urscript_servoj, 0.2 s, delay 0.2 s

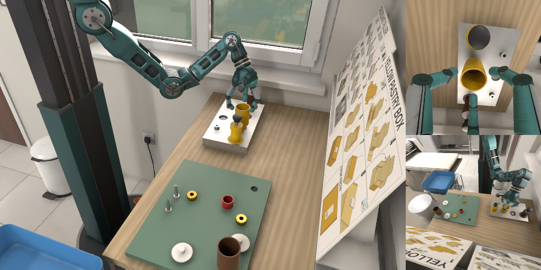R joints -42 32 95 -35 -102 -135, 475 275 156, 0 1 -100, -95 32 0, 69, tips 0 -42 153, 37 21 153, -37 21 152. Torso joints 740. Base. Camera 793 -720 810, -35 71 -61, 90 44 -1
servoj([-0.7355, 0.5643, 1.6604, -0.6086, -1.7838, -2.3478])
rq_move(137)
set_thumb([0.000, -0.042, 0.153])
set_index([0.037, 0.021, 0.153])
set_middle([-0.037, 0.021, 0.152])
set_torso([0.740])
set_base([0.000, 0.000, 0.0000])

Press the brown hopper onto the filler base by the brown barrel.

servoj([-0.5569, 0.5586, 1.8165, -0.5677, -1.8602, -2.5152])
set_middle([-0.037, 0.021, 0.153])
set_base([0.000, 0.000, -0.0002])
